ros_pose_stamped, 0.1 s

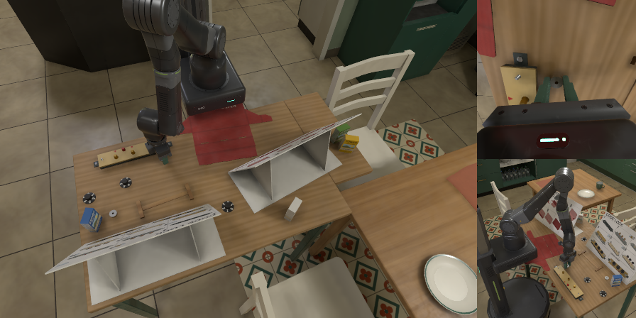R 314 -271 816, 0 0 -100, 98 18 0, 24. Base. Camera 967 -253 1770, -49 23 -84, 36 93 4
pose: {position: {x: 0.3141, y: -0.2714, z: 0.8160}, orientation: {x: -0.641, y: -0.767, z: 0.000, w: 0.002}}
gripper: {position: 0.0240}
base: {forward: 0.0000, left: 0.0000, turn_left: 0.000}

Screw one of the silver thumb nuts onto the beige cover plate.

pose: {position: {x: 0.3139, y: -0.2716, z: 0.8160}, orientation: {x: -0.641, y: -0.767, z: 0.000, w: 0.002}}
gripper: {position: 0.0000}
